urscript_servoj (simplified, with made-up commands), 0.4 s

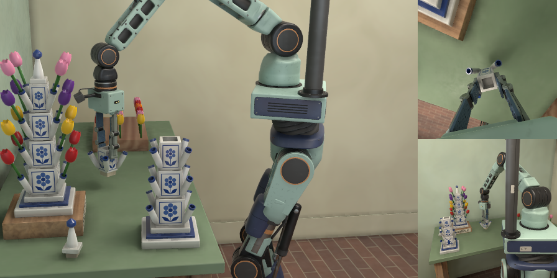R joints -25 51 10 87 -12 42 -20, 506 296 122, 0 0 -100, 86 -51 0, 41. Torso joints 425. Base. Camera -75 1792 643, 17 -94 -29, -98 -19 3
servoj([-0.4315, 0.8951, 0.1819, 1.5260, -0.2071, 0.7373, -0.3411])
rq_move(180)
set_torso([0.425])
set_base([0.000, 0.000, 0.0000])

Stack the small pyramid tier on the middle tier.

servoj([-0.5079, 0.7407, 0.2448, 1.5706, -0.2154, 0.8603, -0.3633])
rq_move(252)
